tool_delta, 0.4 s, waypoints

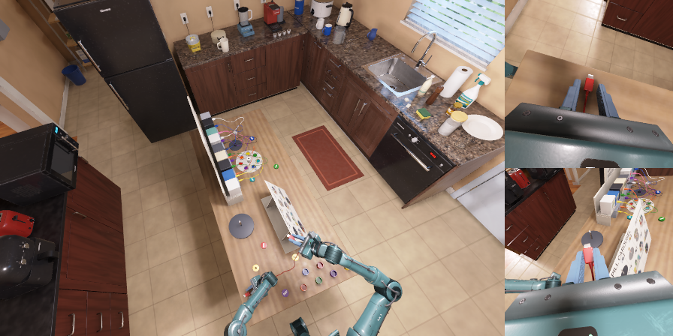R 113 1090 275, -70 53 47, 56 0 83, 17. L -130 1465 59, -60 75 -28, -42 0 91, 31. Base. Camera 1508, -7 84 53, 100 8 0

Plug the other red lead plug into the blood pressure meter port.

R500500500500500500483 L475501519499500501500 B500500500
